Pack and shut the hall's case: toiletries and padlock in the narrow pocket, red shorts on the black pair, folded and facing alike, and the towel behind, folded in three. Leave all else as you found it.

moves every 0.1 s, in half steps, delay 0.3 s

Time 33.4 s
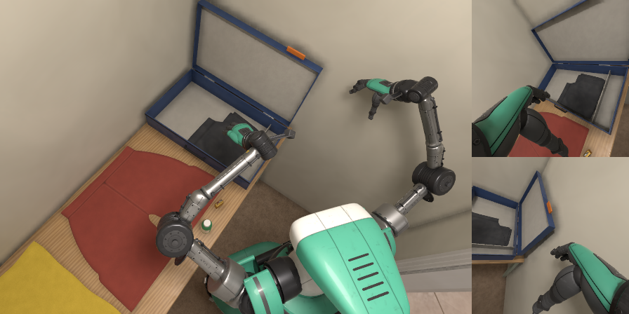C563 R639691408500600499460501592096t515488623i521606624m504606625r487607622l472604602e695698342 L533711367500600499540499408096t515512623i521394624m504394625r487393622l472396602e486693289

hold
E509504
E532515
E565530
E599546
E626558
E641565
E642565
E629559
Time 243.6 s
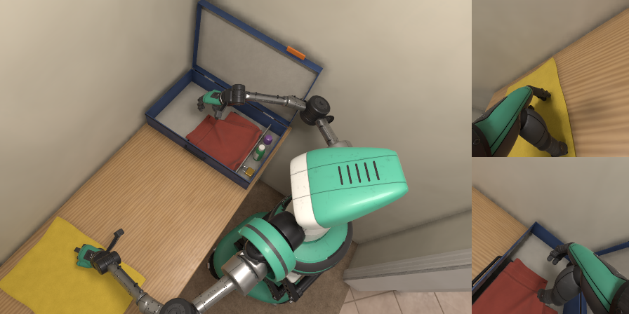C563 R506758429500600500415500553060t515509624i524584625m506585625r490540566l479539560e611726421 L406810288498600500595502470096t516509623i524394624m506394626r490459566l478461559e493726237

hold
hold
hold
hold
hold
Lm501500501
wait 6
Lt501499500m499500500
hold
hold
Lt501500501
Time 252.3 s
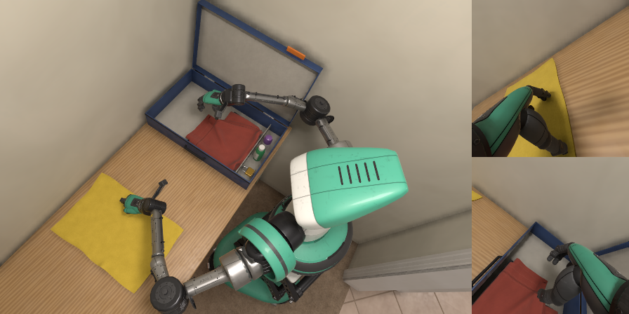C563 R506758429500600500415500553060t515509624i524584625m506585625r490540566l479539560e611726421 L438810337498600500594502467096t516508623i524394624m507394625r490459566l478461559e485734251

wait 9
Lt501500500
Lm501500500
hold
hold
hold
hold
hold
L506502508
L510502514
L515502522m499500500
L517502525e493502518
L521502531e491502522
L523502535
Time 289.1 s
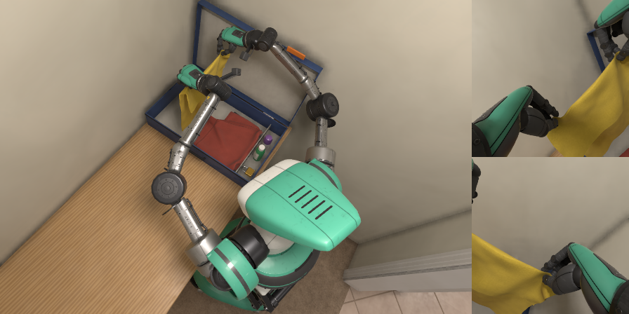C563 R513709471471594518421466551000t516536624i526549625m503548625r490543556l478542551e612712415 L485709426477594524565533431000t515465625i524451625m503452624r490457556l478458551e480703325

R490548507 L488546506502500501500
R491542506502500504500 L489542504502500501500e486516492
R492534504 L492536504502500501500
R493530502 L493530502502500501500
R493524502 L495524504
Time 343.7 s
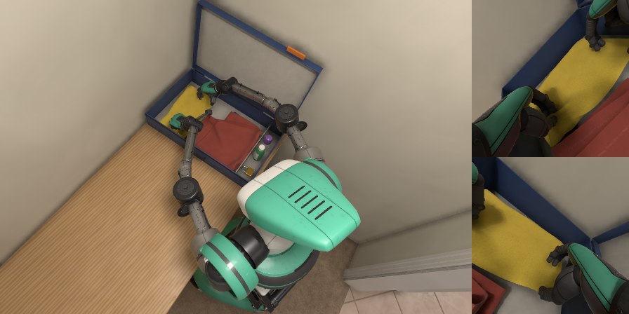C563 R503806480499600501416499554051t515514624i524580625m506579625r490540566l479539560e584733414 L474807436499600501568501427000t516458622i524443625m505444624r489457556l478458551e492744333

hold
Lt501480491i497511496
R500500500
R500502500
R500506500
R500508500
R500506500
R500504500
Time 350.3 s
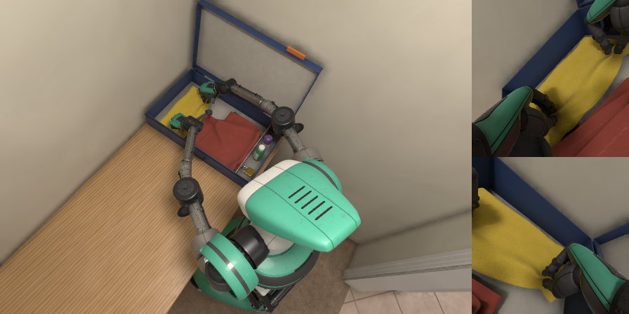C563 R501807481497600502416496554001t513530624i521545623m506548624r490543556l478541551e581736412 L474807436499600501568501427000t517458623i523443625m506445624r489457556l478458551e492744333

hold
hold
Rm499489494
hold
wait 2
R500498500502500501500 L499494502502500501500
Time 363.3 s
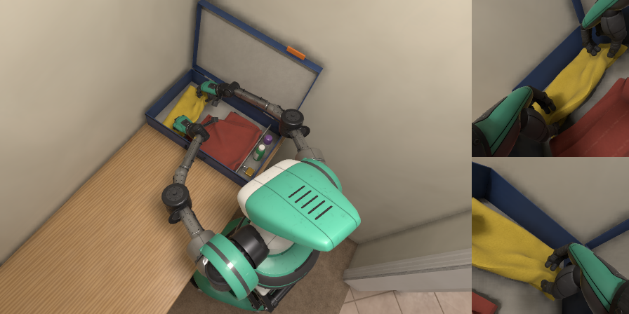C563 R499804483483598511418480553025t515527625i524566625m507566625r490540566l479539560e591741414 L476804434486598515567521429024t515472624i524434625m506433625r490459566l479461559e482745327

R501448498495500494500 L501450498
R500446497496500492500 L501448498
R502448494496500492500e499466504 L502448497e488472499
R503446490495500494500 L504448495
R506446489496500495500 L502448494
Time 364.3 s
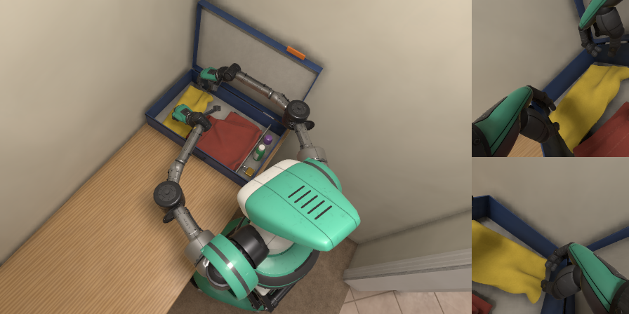C563 R500779480493600505416491554025t515527625i524566625m507566625r490540566l479539560e592728416 L477780433486598515567521429024t515472624i524434625m506433625r490459566l479461559e476735326

R502478494498500496500 L501476496
R502486497
hold
hold
hold
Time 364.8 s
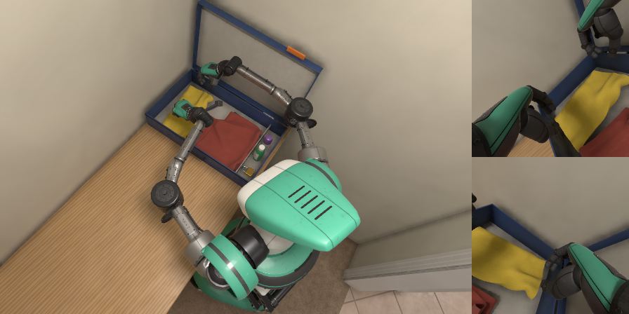C563 R501770478496600502416496554025t515527625i524566625m507566625r490540566l479539560e592724416 L478770432486598515567521429024t515472624i524434625m506433625r490459566l479461559e475731325

R503490492500502500500t500495500i500506500m500506500 L496494485t500506500i500494500m500494500e485492487
R506478485502504501500t500489500i500512500m500511500 L491488468t500512500i500488500m500489500
R511466478502506501500t500487500i500513500m500513500 L484482451500502500500t500517500i500484500m500484500
R515460473502508501500 L479480440t500518500i500482500m500483500
R517450470500510503500e536472502 L475478429500504500500t500518500i500482500m500482500
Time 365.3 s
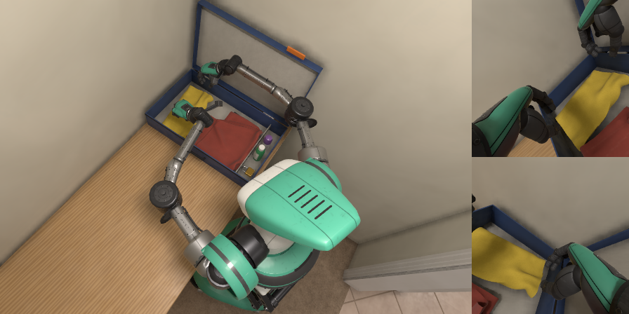C563 R502768477497600502417496555030t515524625i524569625m507569625r490540566l479539560e593723416 L477769430486598515567521429029t515475624i524431626m506430625r490459566l479461559e474731325

R518446466500512503500 L472476420t500517500i500482500m500482500
R519442464500514503500 L467476416t500518499i500487500m500482500e447490426
R516442462503514502500 L464480417i500492500e454490424
R514442463503516502500 L459486418500498500500i500494499e460494423
R510442463505518504500 L455492420e465498420
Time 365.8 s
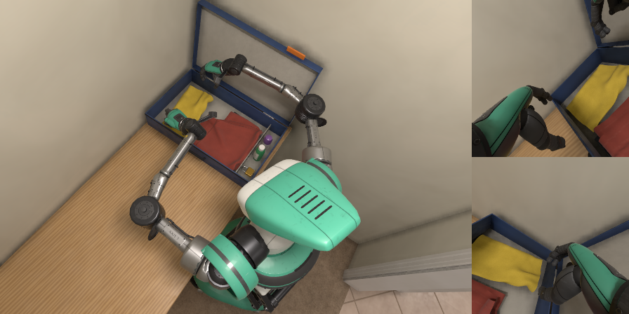C563 R505756470495600504422494562052t515513625i524580625m507580625r490540566l479539560e602718416 L472764413486598516565522427085t515502624i524402626m506403625r490459566l479461559e462730311

R508444462505520504500 L452496420499496502500
R507440460506522505500 L452494420500494503500
R507440460506522505500 L452494420
R506440462506522505500 L452494420502496501500
R506442462506522505500 L452494420500496500500e491494411
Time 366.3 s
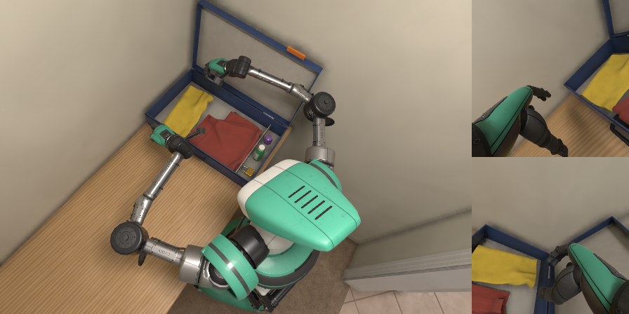C563 R508741461493599509433488574052t515513625i524580625m507580625r490540566l479539560e609712415 L461761392484597517567523429096t515512623i524394624m506394625r490459566l479461559e452729290

R506442462506522505500 L454494421500494500500e495490409
R507446463505520504500 L456494425502494501500
R507450468505520504500e492468491 L459494430
R506456472505518504500e492470491 L465494439500496500500
R503462475503514502500 L471496449
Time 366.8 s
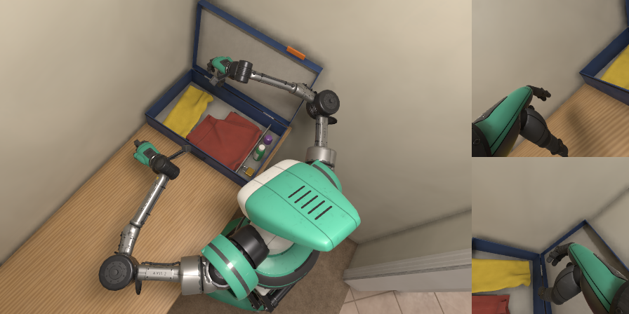C563 R510726451490598517450480584052t515513625i524580625m507580625r490540566l479539560e610706414 L449759372482597517569525432096t515512623i524394624m506394625r490459566l479461559e448728268

R504474481503510500500 L477500461499498502500
R502476487502508501500 L481496471
L489498484500498500500
R501496498500502500500
L500500500
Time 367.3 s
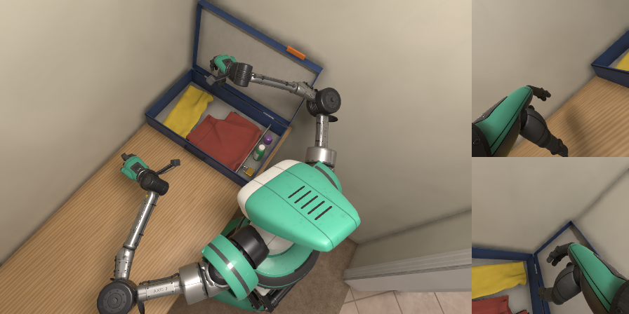C563 R511717445491597522462476589052t515513625i524580625m507580625r490540566l479539560e608700412 L441758358481597517571526434096t515512623i524394624m506394625r490459566l479461559e451727251

R500500500
hold
hold
hold
hold
hold
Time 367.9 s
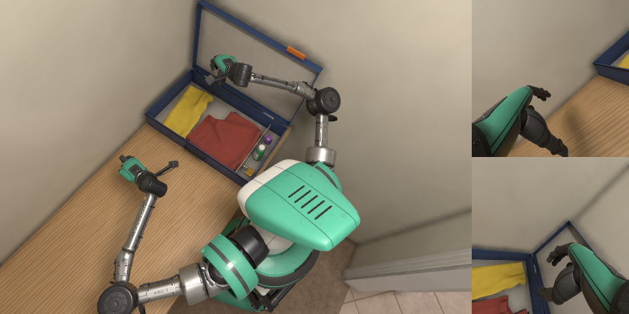C563 R511716445491597522463476590052t515513625i524580625m507580625r490540566l479539560e607700412 L440758357481597517571526435096t515512623i524394624m506394625r490459566l479461559e451727248

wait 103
L498498499
L496498499 B498500499
L492500501 B496500498
L492500501 B495499497
L490498500 B494499497
L486498502500498500500 B492499496
L482498504 B490499495
L479498505502496501500 B489499494
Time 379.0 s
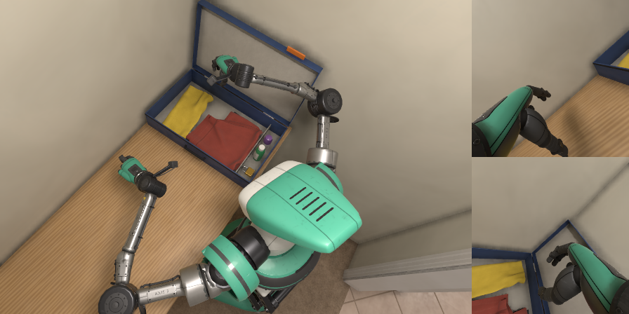C563 R513716444491597522464476590052t515513625i524580625m507580625r490540566l479539560e609700411 L440758357481597517571526434096t515512623i524394624m506394625r490459566l479461559e452727248

L478498504 B488499493
L475500504500496500500 B487499493
L472500505 B486498492
L472498505500498500500 B485498492
L471498504502496501500 B484498491
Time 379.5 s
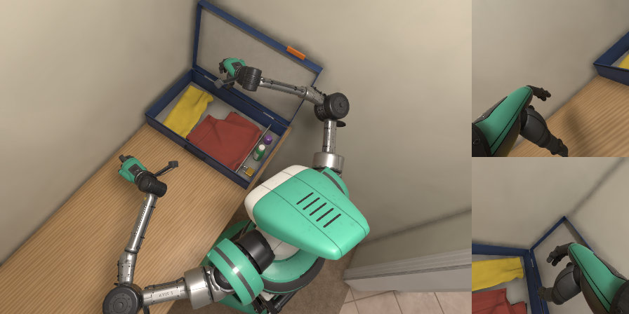C563 R520716441491597523466476591052t515513625i524580625m507580625r490540566l479539560e615700407 L440758357481597518571526435096t515512623i524394624m506394625r490459566l479461559e455728248

L468498505 B483499491
L466500504500496500500 B483499491
L466498504500496500500 B483498491
L465500506500496500500 B483498491
R502500501 L466500509499496502500 B483498490
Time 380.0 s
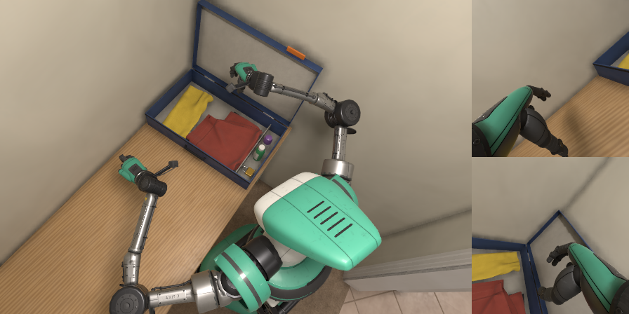C563 R531716437492597523469476592052t515513625i524580625m507580625r490540566l479539560e624700400 L440758357481597518571526434096t515512623i524394624m506394625r490459566l479461559e459728247

L467498508 B483498490
L468498506502496501500 B483498491
L469498505502496501500e499494509 B483499492
L469500505500496500500 B484499491
L470498503500496500500 B485498491
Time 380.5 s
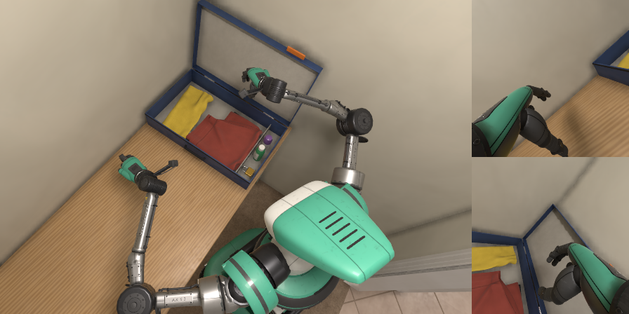C563 R542716433493597523472476593052t515513625i524580625m507580625r490540566l479539560e634700392 L440758357481597517571526434096t515512623i524394624m506394625r490459566l479461559e463728248

L474500505 B486498492
L475500507500498500500 B487498493
L476500505500498500500 B488499494
L478500502502496501500 B489499495
L481500501 B490499495
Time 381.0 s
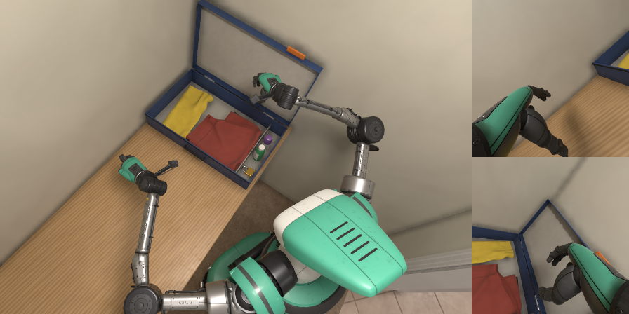C563 R552716428493597523474476594052t515513625i524580625m507580625r490540566l479539560e643699385 L440758357481597517571526434096t515512623i524394624m506394625r490459566l479461559e468728248

L485500503500498500500 B492499495
L488498505 B494500496
L491498504 B495500497
B496499499
L496500498
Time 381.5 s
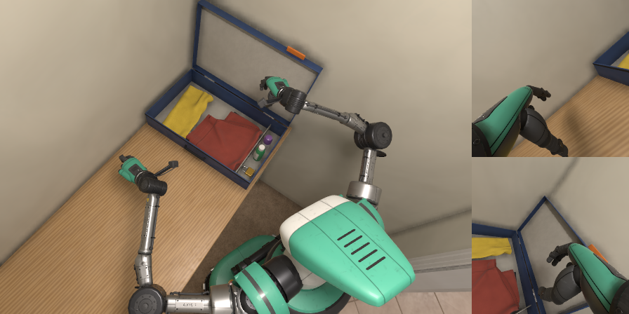C563 R558715425494597523476476594052t515513625i524580625m507580625r490540566l479539560e649699380 L440758357481597518571526434096t515512623i524394624m506394625r490459566l479461559e471728248

hold
hold
hold
L500500500
hold
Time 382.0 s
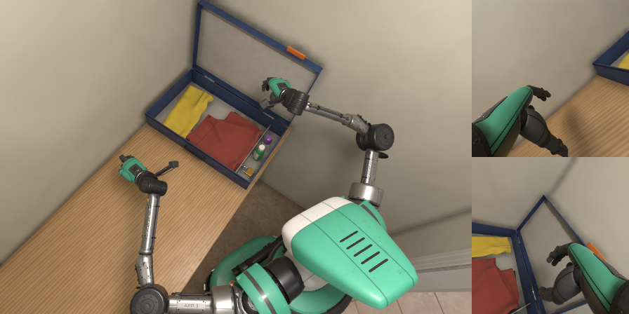C563 R560715424494597523477476594052t515513625i524580625m507580625r490540566l479539560e650699378 L440758357481597518571526434096t515512623i524394624m506394625r490459566l479461559e472728247

hold
hold
hold
hold
hold
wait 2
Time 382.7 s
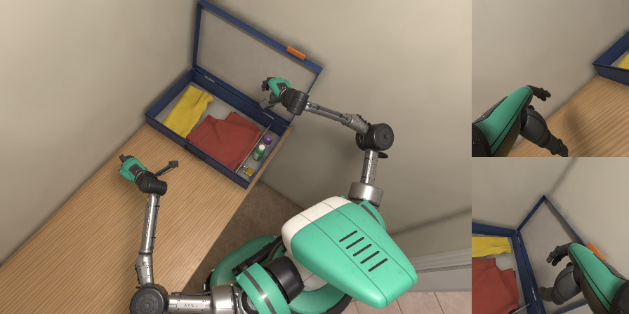C563 R560716424494597523477476594052t515513625i524580625m507580625r490540566l479539560e650699378 L440758357481597518571526434096t515512623i524394624m506394625r490459566l479461559e472728247

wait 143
R502498501
R506490510503506499500
R513478523505514498500
R520468535507524499500
R526460545510530498500
R528454549513532498500
R529454552513532498500
R529454552513534498500
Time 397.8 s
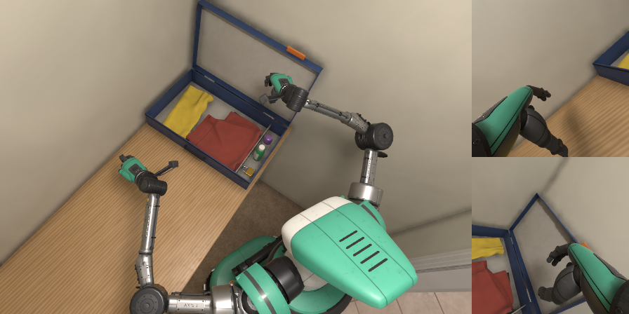C563 R562712429497596527485473595052t515513625i524580625m507580625r490540566l479539560e648698378 L440758357481597518571526434096t515512623i524394624m506394625r490459566l479461559e472728248

R529454552513534498500
R531458553513532498500e462476491
R532464555513532498500
R532474558512530495500
R533488556510526494500
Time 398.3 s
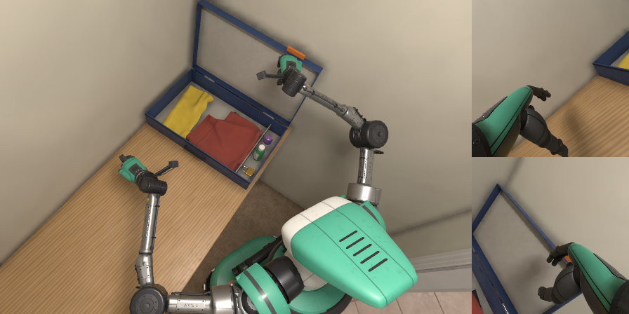C563 R570700443508593535512464592052t515513625i524580625m507580625r490540566l479539560e640693377 L440758357481597518571526434096t515512623i524394624m506394625r490459566l479461559e472728248

R530500550507520495500
R525506538504514497500
R514504521503506499500
R505500507503502499500
hold
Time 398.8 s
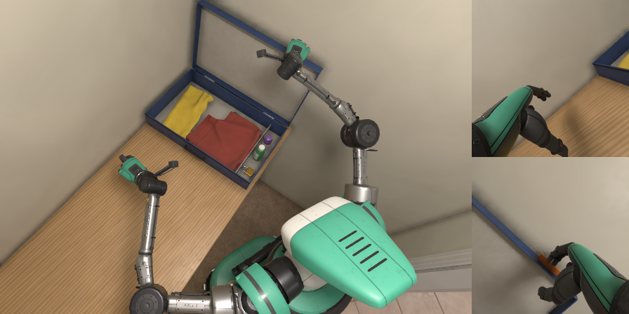C563 R578695457521590539532456584052t515513625i524580625m507580625r490540566l479539560e630691376 L440758357481597518571526434096t515512623i524394624m506394625r490459566l479461559e472728248

hold
hold
hold
hold
hold
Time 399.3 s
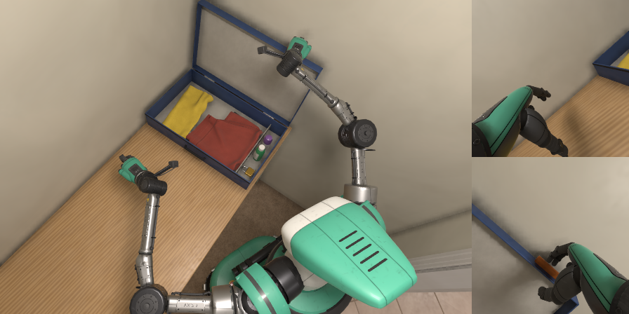C563 R580695460523589540535454582052t515513625i524580625m507580625r490540566l479539560e629692376 L440758357481597518571526434096t515512623i524394624m506394625r490459566l479461559e472728248

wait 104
R503500504
R506502510
R509504516
R512504520
R511508517
R507512513
R503518506
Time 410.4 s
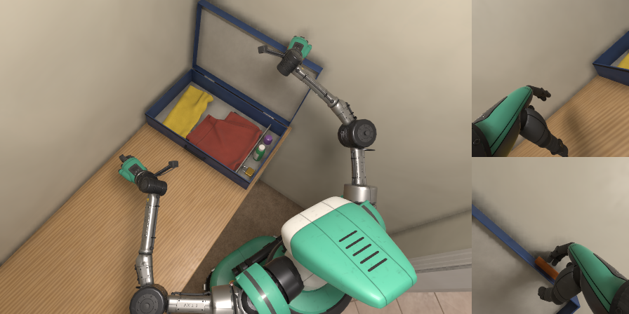C563 R581696462523589540535454582052t515513625i524580625m507580625r490540566l479539560e629692376 L440758357481597518571526434096t515512623i524394624m506394625r490459566l479461559e472728248

R501520503
R500520500
R501514498
Re505496498
hold
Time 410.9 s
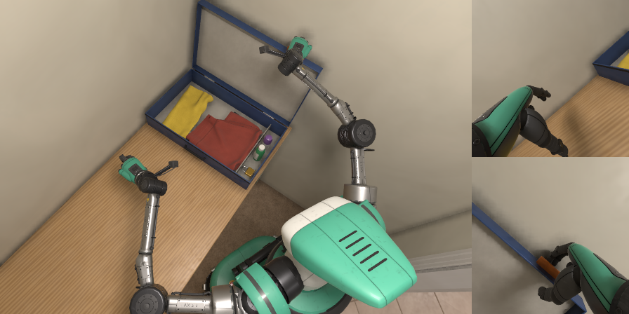C563 R583700465523589540534454582052t515513625i524580625m507580625r490540566l479539560e630694377 L440758357481597518571526434096t515512623i524394624m506394625r490459566l479461559e472728248

R500498500
hold
hold
hold
hold
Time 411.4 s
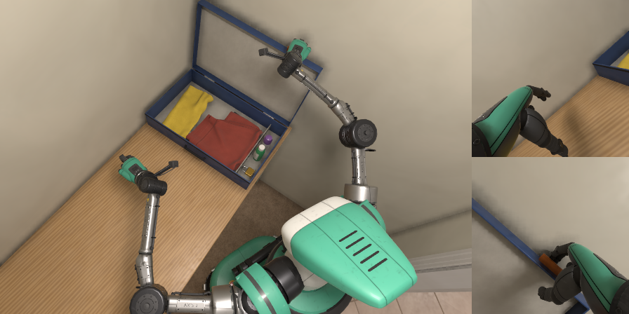C563 R583702465522589540535454582052t515513625i524580625m507580625r490540566l479539560e631694377 L440758357481597518571526434096t515512623i524394624m506394625r490459566l479461559e472728248

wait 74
R497498494
R491498486503500499500
R486498479
R483498473504500497500
R479496466506500497500
R475498462506500497500
R475498462506500497500i500497501
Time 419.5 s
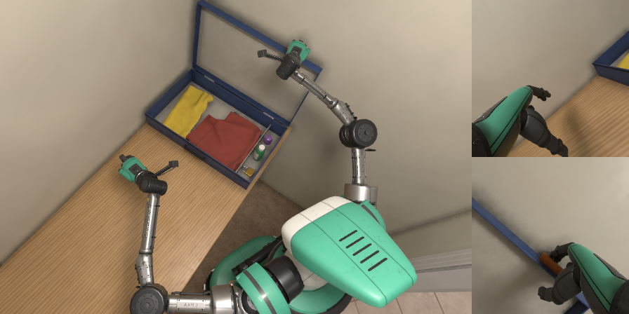C563 R581702463523588541535453581053t515513625i524582625m507580625r490540566l479539560e631694377 L440758357481597518571526434096t515512623i524394624m506394625r490459566l479461559e472728248

R475498462505500498500
R477500463505498498500i500496500
R477500463506498497500i500495500e497492496
R477502463506498497500e496490495
R477504463506498497500i500496500
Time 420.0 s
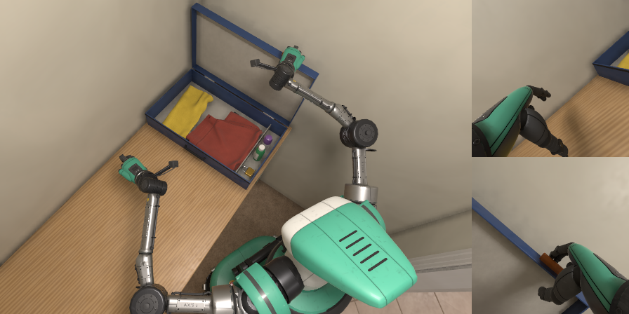C563 R576701454525585546534448579054t515513625i524583626m507580625r490540566l479539560e631693377 L440758357481597518571526434096t515512623i524394624m506394625r490459566l479461559e472728248

R477506463506496497500
R477506463506496497500
R479508464506496497500i500497499
R479508464507496495500
R480508465507496495500
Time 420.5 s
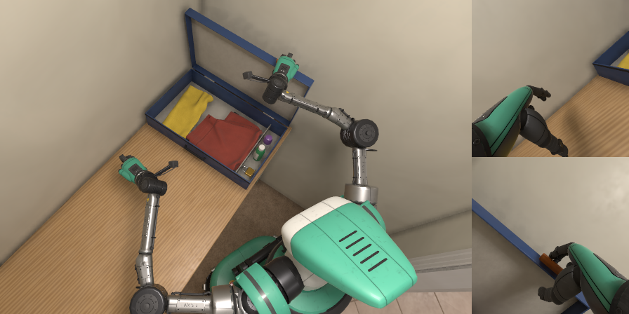C563 R570702445526582552530442576052t515513625i524580626m507580625r490540566l479539560e631692376 L440758357481597518571526434096t515512623i524394624m506394625r490459566l479461559e472728248

R481506467506496497500i499499500
R484504471504498497500
R485504476504498497500i499500500e491492495
R488502480504498497500
R492502485503498499500
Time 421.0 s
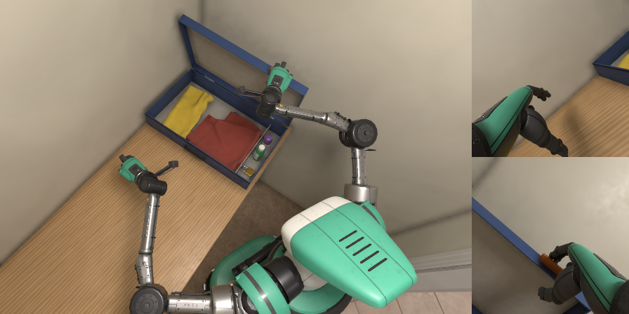C563 R565704436526577558525437573052t515513625i524578625m507580625r490540566l479539560e630692376 L440758357481597518571526434096t515512623i524394624m506394625r490459566l479461559e472728248

R496502491
R499500497i501500500
hold
hold
hold
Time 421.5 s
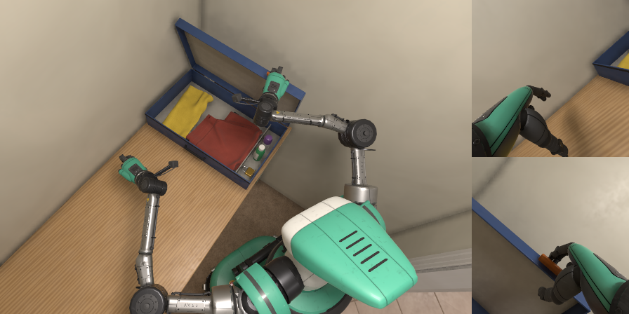C563 R562704432527575560523434572052t515513625i523580625m507580625r490540566l479539560e629691375 L440758357481597518571526434096t515512623i524394624m506394625r490459566l479461559e472728248

hold
hold
hold
hold
Ri500501500
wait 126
R505496507
R509494514
R511494517
R512496516
R510502512
R504510505
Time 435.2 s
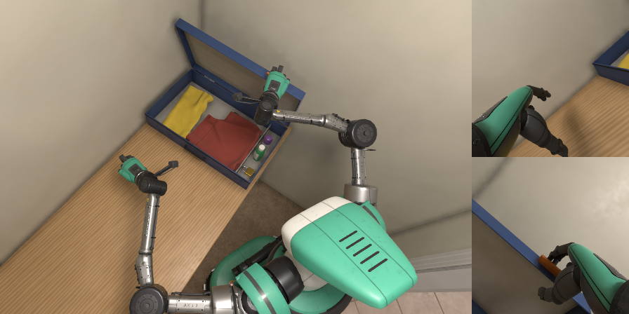C563 R563704433527576560523435572053t515513625i524581625m507580625r490540566l479539560e629691376 L440758357481597518571526434096t515512623i524394624m506394625r490459566l479461559e472728248

R500512500
R497510496
R494506490501498498500
R490506481501496498500
R486508472501494498500
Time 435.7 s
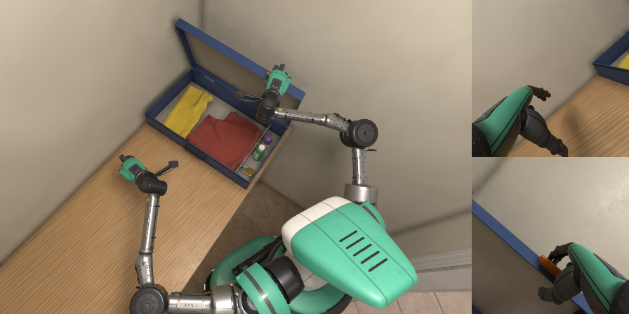C563 R564705435527575560523435572053t515513625i524581625m507580625r490540566l479539560e631692376 L440758357481597518571526434096t515512623i524394624m506394625r490459566l479461559e472728247

R481508467501492498500i500498500
R479510466501490498500
R480512465501490498500i499498500e497494496
R478516461502490496500i499498500
R476518460502490496500
